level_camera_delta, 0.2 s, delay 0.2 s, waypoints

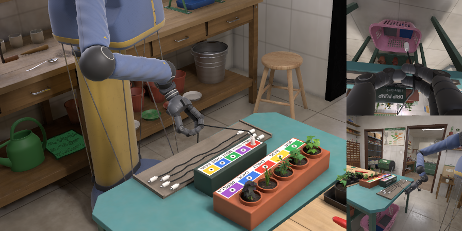R 22 1087 1842, 48 75 -46, 70 0 72, 0, tips 0 -8 158, 15 3 159, -15 3 160. Base. Camera 1878, -3 47 88, 100 7 0

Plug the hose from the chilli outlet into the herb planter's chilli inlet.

R499501500500500500501t500504498i500496499m500497498 B500500500
